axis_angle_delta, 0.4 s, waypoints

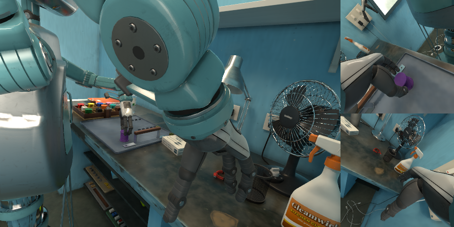R 302 -500 206, 0 0 -100, 100 0 0, 96, tips 15 -12 123, 21 106 124, 4 106 125. L 374 129 58, 0 0 -100, 1 100 0, 50, tips 15 -14 124, 21 -79 125, 4 -80 125. Base. Camera 134 -640 376, 51 82 -25, 86 -50 13

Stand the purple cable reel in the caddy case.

left position: 0.0 0.0 -0.9; rotation: -0.04 -0.92 0.39 0.1; gripper: 3.7; thumb: 0.0 -0.6 0.0; index: 0.0 0.8 0.0; middle: 0.0 0.8 0.0
base: 0.0 0.0 0.0
